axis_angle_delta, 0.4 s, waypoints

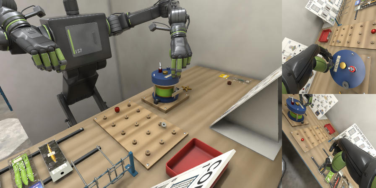R 384 -241 234, 0 0 -100, 91 42 1, 13, tips 18 27 106, 18 67 108, 6 43 74, -10 40 66, -22 39 60. L 538 160 146, 0 1 -100, -71 71 1, 8, tips 19 -36 124, 24 -60 126, 6 -58 124, -10 -42 57, -22 -41 51. Base. Camera 919 -343 408, -67 55 -49, 66 75 -7

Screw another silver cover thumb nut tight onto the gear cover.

right position: 0.1 0.0 0.0; gripper: 1.4; thumb: 0.0 -0.1 0.0; index: 0.0 0.1 0.0; middle: 0.0 0.0 0.0; ring: 0.0 0.0 0.0; little: 0.0 0.0 -0.1
left position: 0.3 0.2 -0.1; rotation: -0.01 0.02 -1.00 39.9; gripper: 0.0; thumb: -0.6 -1.3 -0.5; index: -0.2 0.8 -0.3; middle: 0.0 0.4 -0.2; ring: -0.1 -0.1 -0.1; little: 0.0 0.0 0.0
base: 0.0 0.0 0.0
